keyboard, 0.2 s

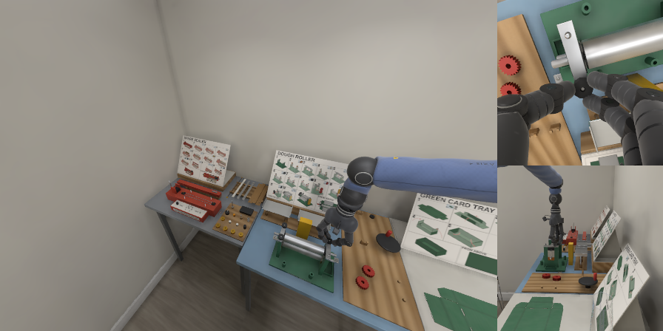R 346 655 406, 0 100 0, -74 0 68, 11, tips 0 -18 175, 15 18 177, -15 14 177. Base. Camera 829, 0 56 83, 100 1 0

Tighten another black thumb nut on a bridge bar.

> s1 e19 x11
